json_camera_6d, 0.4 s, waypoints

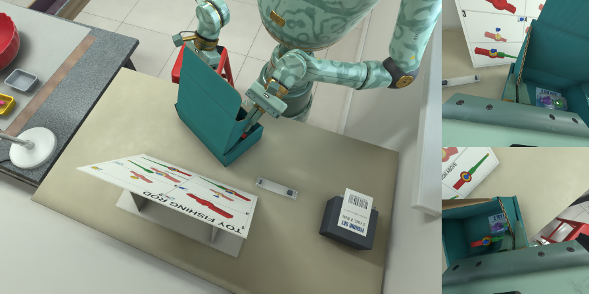R -85 -217 800, -31 63 71, -62 -70 35, 2. L 73 -60 732, -58 76 29, -70 -65 30, 2. Base. Camera 1581, -4 -40 -92
{"right": {"position": [-0.085, -0.217, 0.800], "rotation": [-0.720, 0.334, -0.608, -0.621, -0.700, 0.351], "gripper": 0.002}, "left": {"position": [0.073, -0.060, 0.732], "rotation": [-0.419, 0.027, -0.908, -0.695, -0.652, 0.301], "gripper": 0.002}, "base": [0.000, 0.000, 0.000]}

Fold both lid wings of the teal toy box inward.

{"right": {"position": [-0.075, -0.215, 0.822], "rotation": [-0.650, 0.209, -0.730, -0.625, -0.693, 0.359], "gripper": 0.000}, "left": {"position": [0.079, -0.059, 0.753], "rotation": [-0.304, -0.120, -0.945, -0.689, -0.657, 0.305], "gripper": 0.000}, "base": [0.000, 0.000, 0.000]}
